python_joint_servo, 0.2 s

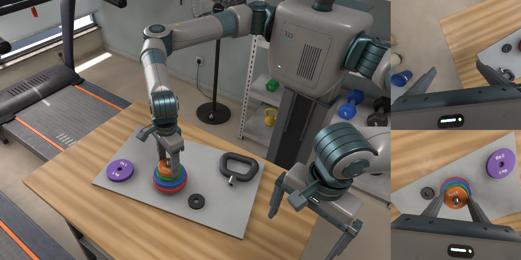R joints 89 22 -94 81 -91 85 -112, 687 -96 957, 0 0 -100, -16 -99 0, 71. L joints 104 45 -94 79 -82 97 -145, 687 356 1117, 0 0 -100, 0 -100 0, 128. Torso joints 741. Base. Camera 1069 415 1698, -52 -52 -67, -72 70 1
right.servo_j([1.550, 0.379, -1.642, 1.409, -1.583, 1.490, -1.950])
right.gripper.move(0.071)
left.servo_j([1.808, 0.782, -1.637, 1.385, -1.426, 1.699, -2.534])
left.gripper.move(0.128)
torso.move(0.741)
base.move(0.000, 0.000, 0.000)

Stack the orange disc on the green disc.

right.servo_j([1.547, 0.378, -1.643, 1.408, -1.587, 1.485, -1.950])
right.gripper.move(0.060)
